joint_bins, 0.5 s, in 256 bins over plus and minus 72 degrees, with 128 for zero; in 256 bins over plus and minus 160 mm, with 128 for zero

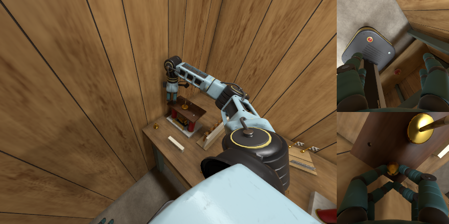R joints 57 62 -45 82 -107 103 62, 502 -436 933, 0 0 -100, -64 77 0, 17, tips 18 -16 131, 19 17 131, -19 6 127, -19 -6 127. L joints -42 12 0 132 -150 81 -40, 240 171 709, 11 -37 -92, 67 -65 34, 112, tips 19 66 131, 19 -66 131, -19 -66 131, -19 66 131. Torso joints 671. Base. Head -42 45. Camera 113 -56 1374, 53 -47 -71, -67 -74 0

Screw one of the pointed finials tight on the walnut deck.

128 128 128 128 128 127 133 6 128 128 128 128 128 128 128 128 128 128 128 128 128 128 128 128 128 128 128 255 128 128 128 128 128 128 128 128 128 128 128 128 128 128 128 128 128 128
